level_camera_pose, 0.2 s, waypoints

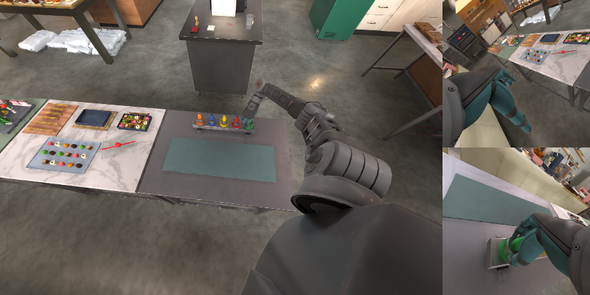R 173 739 574, 0 100 0, -62 0 -78, 42, tips 15 17 125, 24 74 125, 6 75 125, -10 40 66. L -487 382 -119, 0 100 0, 86 0 -50, 96, tips 15 12 123, 21 -106 124, 4 -106 125, -12 -107 122. Base. Head -60 62. Camera 819, 0 88 47, 100 0 0
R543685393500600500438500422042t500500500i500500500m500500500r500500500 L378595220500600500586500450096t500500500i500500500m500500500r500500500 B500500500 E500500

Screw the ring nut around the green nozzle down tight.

R543685393500600500436500423026t500499500i500495500m500495500
